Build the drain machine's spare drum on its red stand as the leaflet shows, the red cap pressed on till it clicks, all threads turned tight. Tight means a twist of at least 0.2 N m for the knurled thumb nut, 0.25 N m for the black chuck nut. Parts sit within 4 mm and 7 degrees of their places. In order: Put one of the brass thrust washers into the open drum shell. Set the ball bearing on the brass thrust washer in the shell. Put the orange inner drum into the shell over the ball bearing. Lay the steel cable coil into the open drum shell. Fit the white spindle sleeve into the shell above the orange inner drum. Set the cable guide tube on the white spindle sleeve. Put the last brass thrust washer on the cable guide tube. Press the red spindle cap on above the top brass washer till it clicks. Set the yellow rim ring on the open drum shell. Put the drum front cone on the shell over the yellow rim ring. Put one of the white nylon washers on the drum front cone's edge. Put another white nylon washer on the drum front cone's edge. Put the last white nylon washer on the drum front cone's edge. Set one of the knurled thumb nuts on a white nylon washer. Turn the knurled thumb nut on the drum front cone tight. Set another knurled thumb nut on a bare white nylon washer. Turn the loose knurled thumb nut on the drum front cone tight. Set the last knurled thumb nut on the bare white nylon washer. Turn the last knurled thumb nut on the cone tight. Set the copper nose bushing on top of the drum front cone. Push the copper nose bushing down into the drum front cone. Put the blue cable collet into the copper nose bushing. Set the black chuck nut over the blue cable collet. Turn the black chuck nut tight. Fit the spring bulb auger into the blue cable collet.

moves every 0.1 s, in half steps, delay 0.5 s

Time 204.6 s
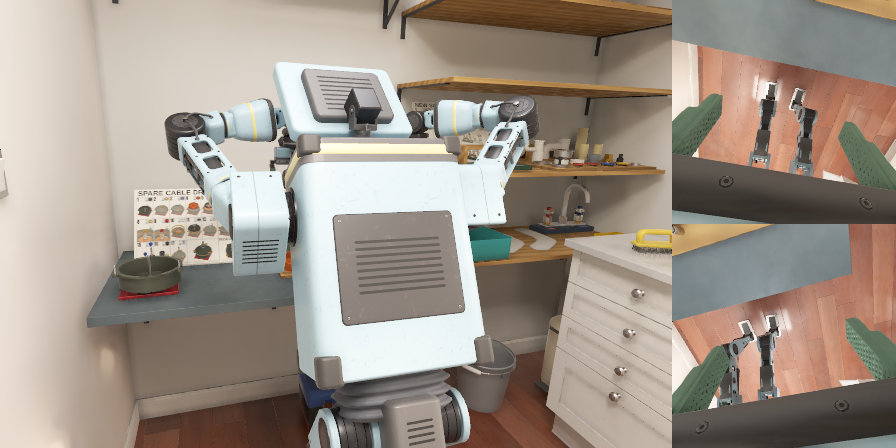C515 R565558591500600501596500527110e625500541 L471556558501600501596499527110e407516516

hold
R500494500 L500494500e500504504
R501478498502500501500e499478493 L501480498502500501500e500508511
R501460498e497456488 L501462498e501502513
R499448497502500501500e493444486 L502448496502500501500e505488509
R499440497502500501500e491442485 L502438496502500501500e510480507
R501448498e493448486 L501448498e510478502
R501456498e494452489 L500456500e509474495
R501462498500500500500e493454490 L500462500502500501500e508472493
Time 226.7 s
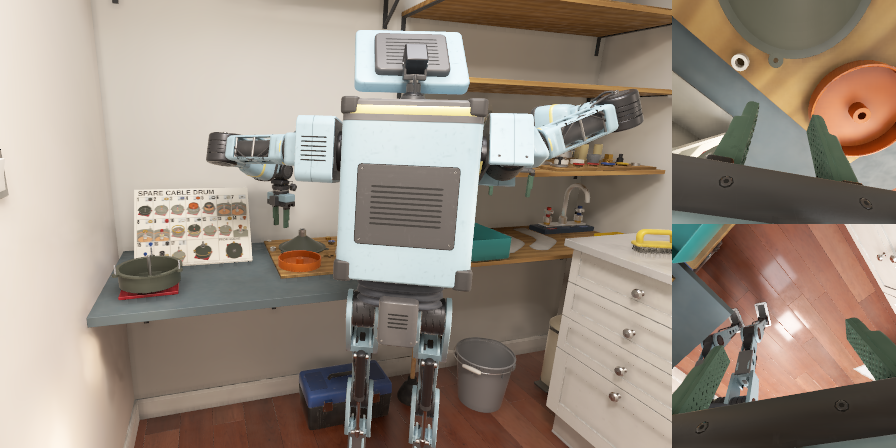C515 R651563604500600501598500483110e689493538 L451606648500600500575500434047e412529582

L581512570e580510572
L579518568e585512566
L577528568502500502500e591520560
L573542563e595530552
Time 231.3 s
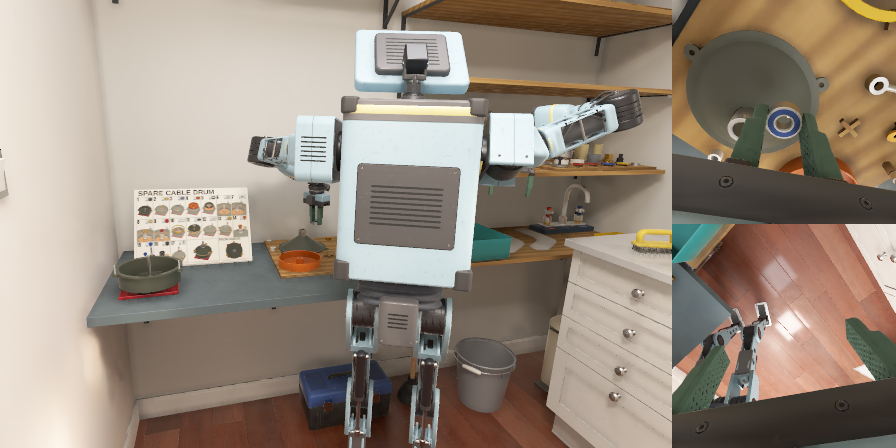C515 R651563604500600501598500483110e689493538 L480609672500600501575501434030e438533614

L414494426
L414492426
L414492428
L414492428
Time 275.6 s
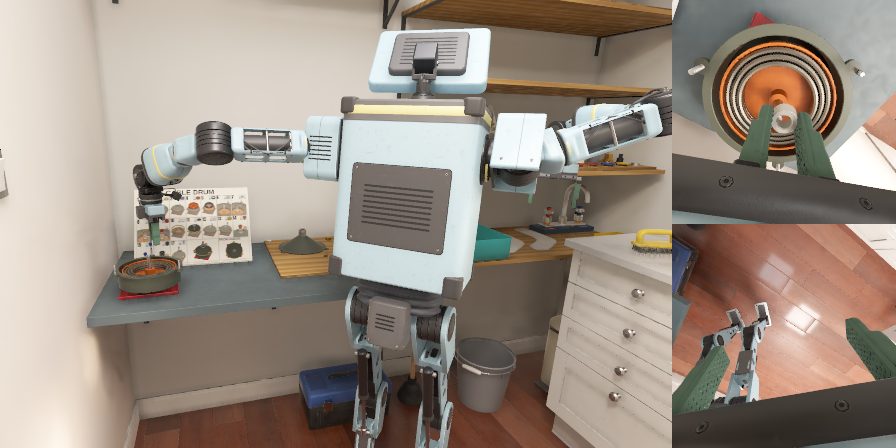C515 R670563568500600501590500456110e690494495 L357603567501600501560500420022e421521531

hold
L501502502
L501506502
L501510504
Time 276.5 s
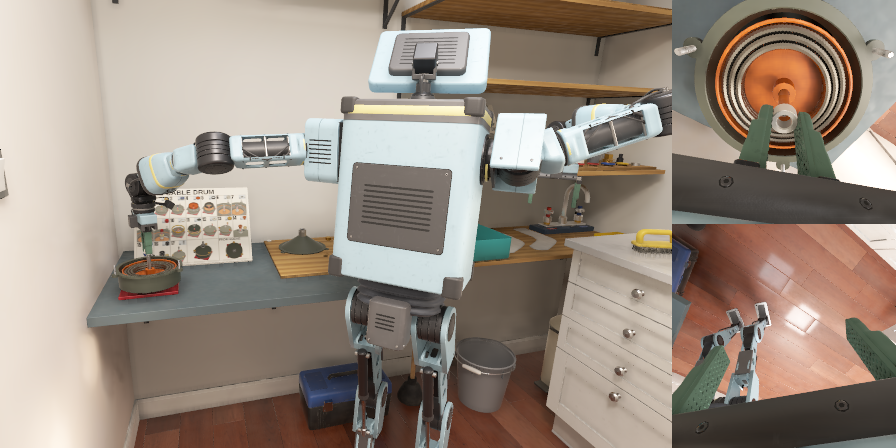C515 R670563568500600501590500456110e690493495 L353609565500600500560500420022e419527535

hold
hold
hold
hold
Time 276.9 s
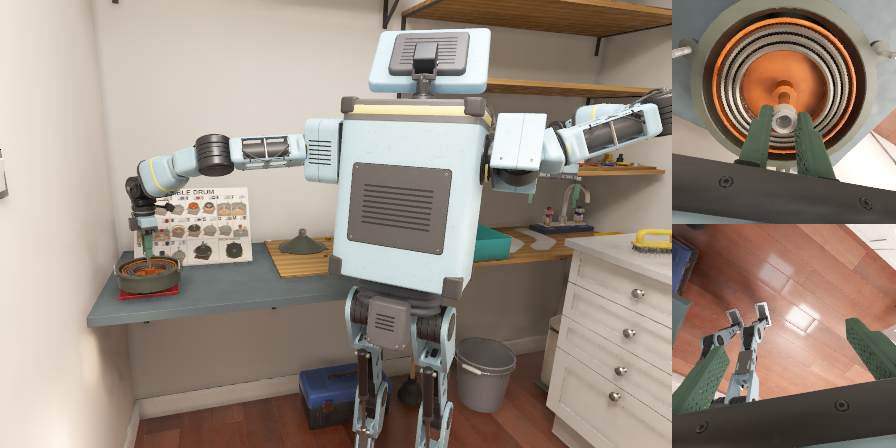C515 R670563568500600501590500456110e689493495 L353612565500600500561500420022e419529535

L501512502
L501526502
L501538502
L501542502
L501534502
L501522502
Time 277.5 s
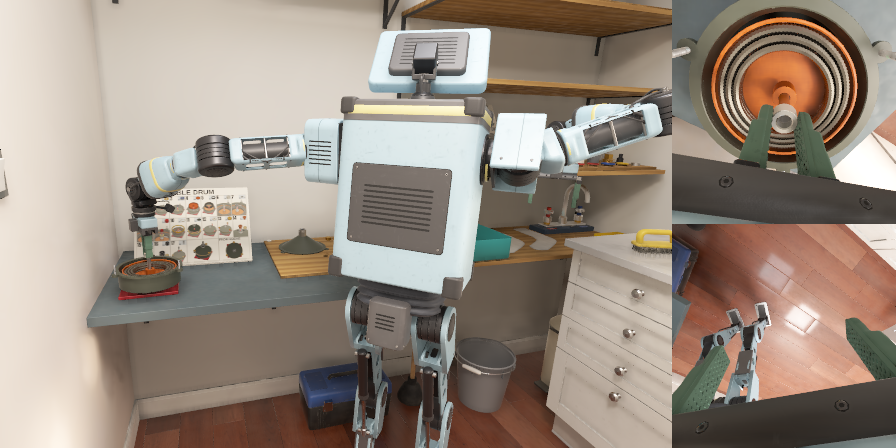C515 R670563568500600501590500456110e689493495 L353612565500600500561500420022e419530535

L501510502
hold
hold
L501502502500502500511
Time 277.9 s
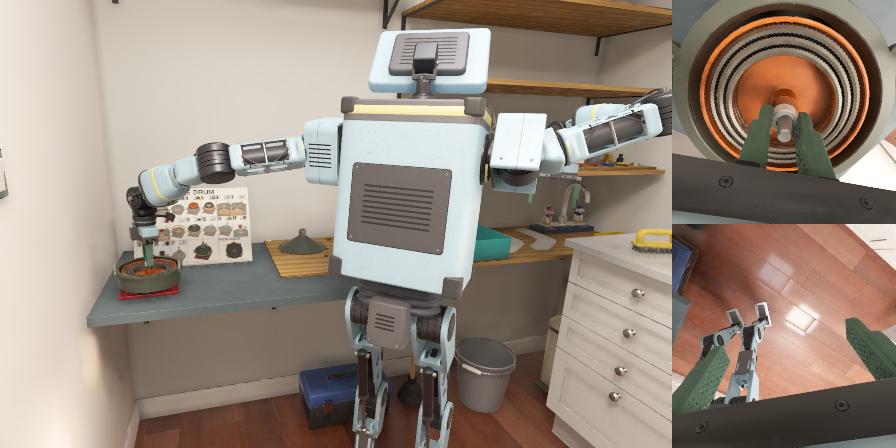C515 R670563568500600501590500456110e690493495 L353620565500600500561500420022e419535537

hold
hold
hold
L501490498
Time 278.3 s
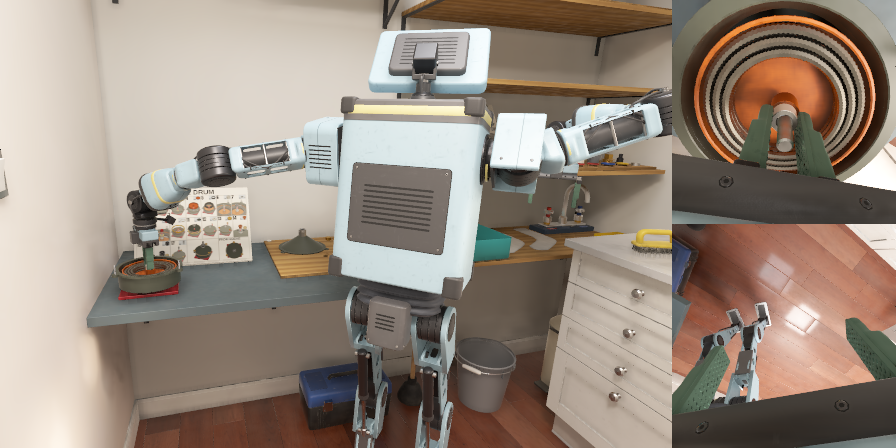C515 R670563568500600501590500456110e690493495 L353622565500600500561500420022e419537538

L502474499
L502450501500498500507
L507430504
L527428515500504500500e507432469
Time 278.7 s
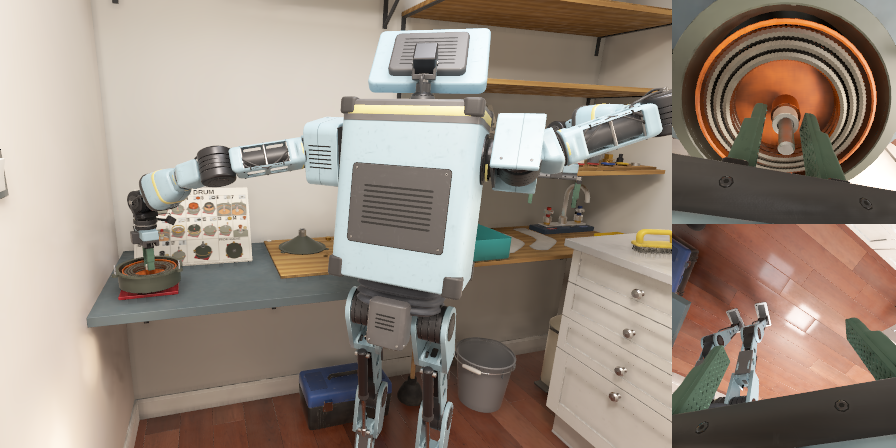C515 R670563568500600501590500456110e690493495 L353622565500600500560500420033e419537538

L558440532500510500500e512426465
L581458546500514500500
L592476554501518498500
L592492555501520498500
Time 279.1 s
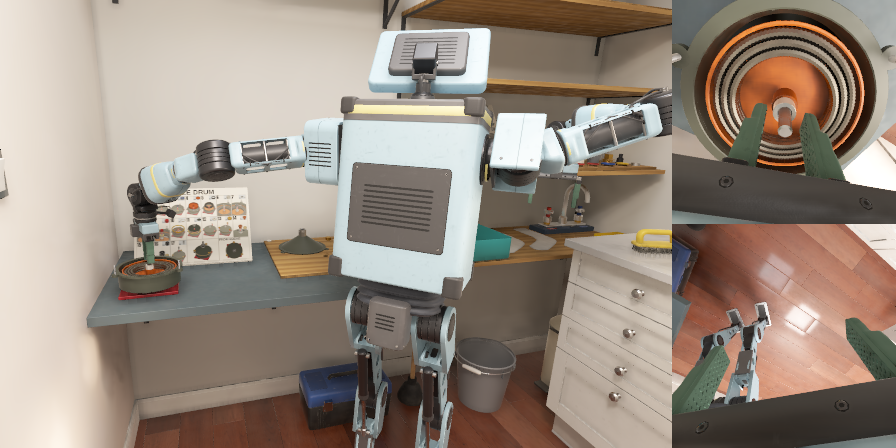C515 R670563568500600501590500456110e690493495 L354615566500600500560500420033e419533536

L593502557499520498500e504450507
L594506555500520500500e500450521
L596508554501520498500
L595508557501522498500
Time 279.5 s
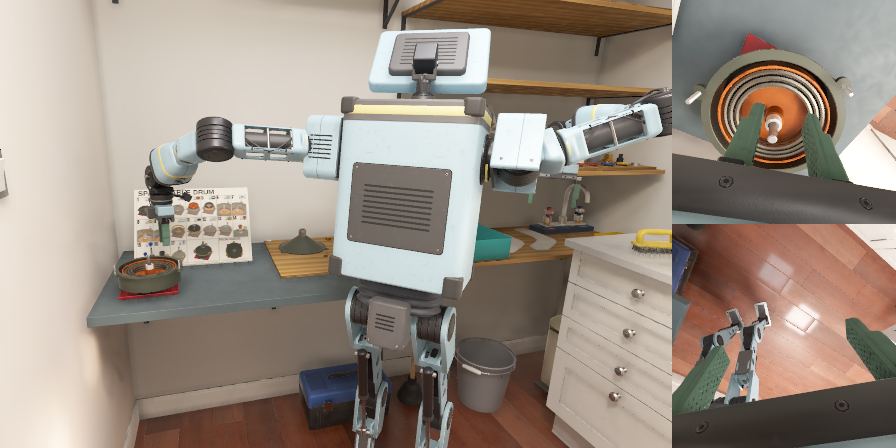C515 R670563568500600500590500456110e690494495 L367603573499600500554500416040e422518529

L593510557500524500500
L593510557500524500500
L592510555499524498500
L592508554499524498500e488504541
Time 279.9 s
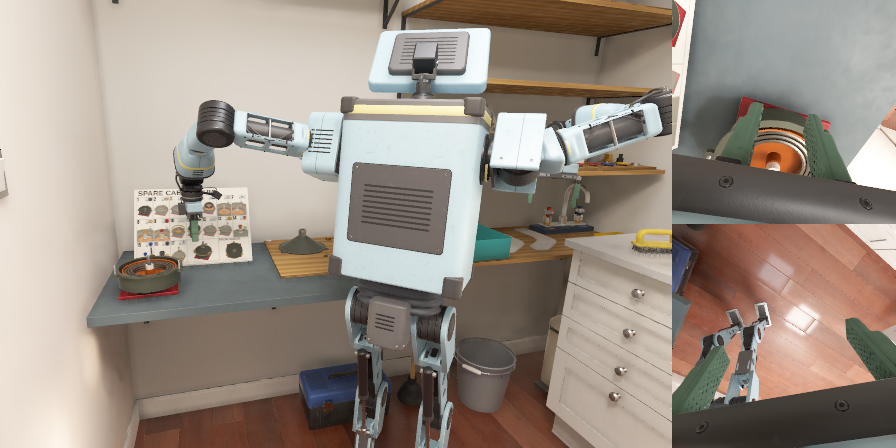C515 R670563568500600501590500456110e689493495 L387603585499600500540500408040e423508530

L594510555502524499500e487510546
L595510557502524499500e485514555
L592510554499524498500e486516563
L592508555499524498500e488522569
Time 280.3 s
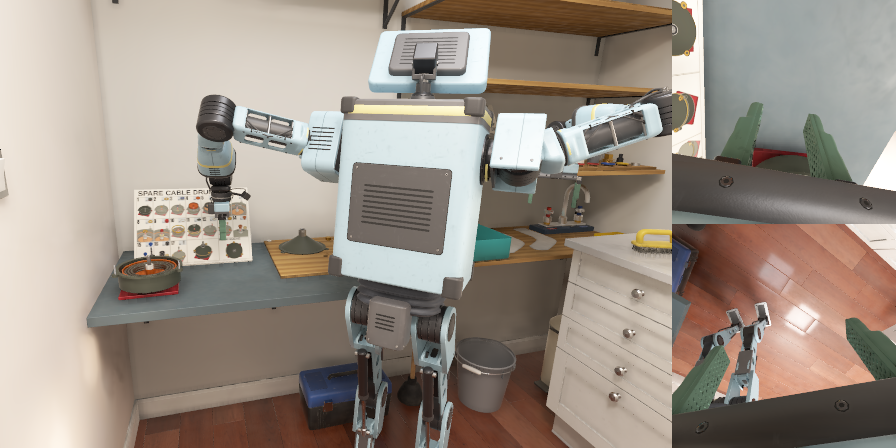C515 R670563568500600501590500456110e690493495 L407605597499600500524500403040e421505536

L592508555500526500500e492526576
L592508555500526500500e495530581
L593510557500524500500e499536586
Re498496501 L593510557500524500500
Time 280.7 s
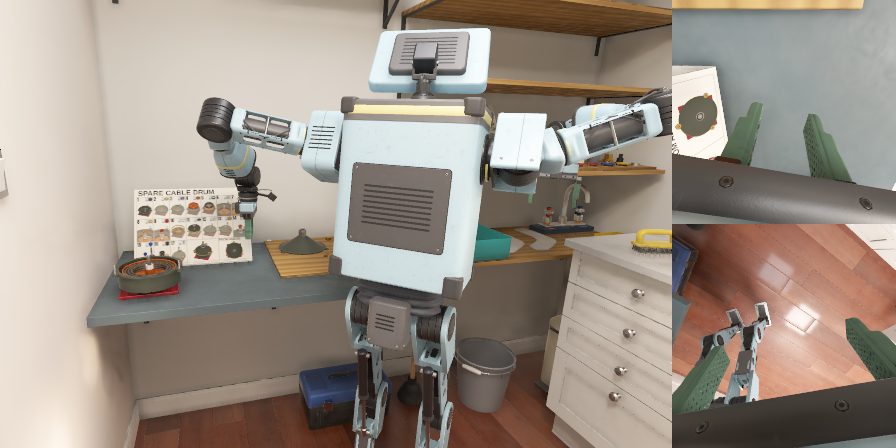C515 R670563568500600501590500456110e689493495 L428607609499600500506500400040e419506546

L592510555500524500500
L592508555500524500500
L592510555500522500500
L590510556502522499500
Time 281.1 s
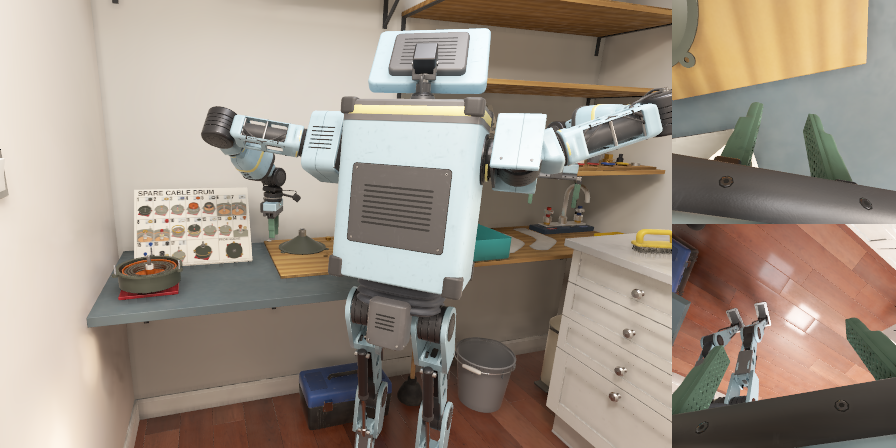C515 R670563568500600500590500456110e690494495 L448609621500600500487500401040e417511563

L592510555502522499500
L592512555500522500500
L592514555500520500500
L590520554500518500500
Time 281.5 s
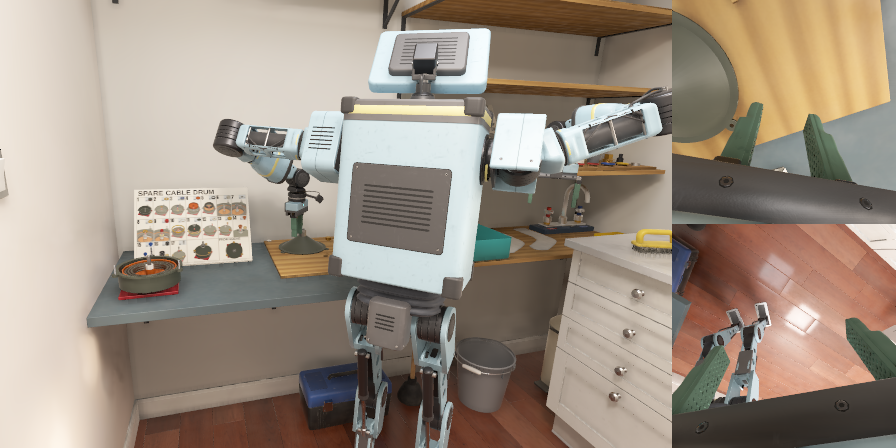C515 R670563568500600501590500456110e689493495 L468611634499600500469499405040e419520583

L590528554500518500500e570534577
L577536547500516500500e569528567
L562542540502512499500
L541546523
